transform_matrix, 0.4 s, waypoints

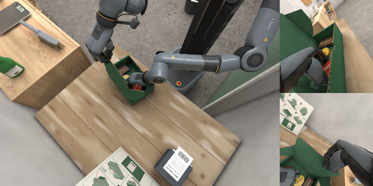R 685 -11 280, -4 0 -100, 100 4 -4, 0, tips 17 38 123, 24 53 124, 6 52 125, -13 50 121. L 604 63 21, 8 5 -100, -51 86 1, 59, tips 17 -8 124, 27 -84 125, 6 -84 124, -16 -84 121. Base. Camera 783 318 754, -20 -27 -94, -76 65 -2
right matrix: -0.044 0.998 -0.040 0.685 0.999 0.044 -0.001 -0.011 0.000 -0.040 -0.999 0.280; gripper: 0.000; thumb: 0.017 0.038 0.123; index: 0.024 0.053 0.124; middle: 0.006 0.052 0.125; ring: -0.013 0.050 0.121
left matrix: -0.858 -0.508 0.076 0.604 -0.505 0.861 0.055 0.063 -0.093 0.009 -0.996 0.021; gripper: 0.059; thumb: 0.017 -0.008 0.124; index: 0.027 -0.084 0.125; middle: 0.006 -0.084 0.124; ring: -0.016 -0.084 0.121
base: 0.000 0.000 0.000

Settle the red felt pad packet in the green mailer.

right matrix: -0.044 0.998 -0.041 0.685 0.999 0.044 -0.002 -0.011 0.000 -0.041 -0.999 0.280; thumb: 0.018 0.054 0.117; index: 0.023 0.044 0.120; middle: 0.006 0.046 0.122; ring: -0.013 0.049 0.120
left matrix: -0.858 -0.508 0.076 0.605 -0.505 0.861 0.055 0.062 -0.093 0.009 -0.996 0.062; gripper: 0.044; thumb: 0.017 -0.018 0.124; index: 0.026 -0.075 0.125; middle: 0.006 -0.074 0.124; ring: -0.015 -0.075 0.121
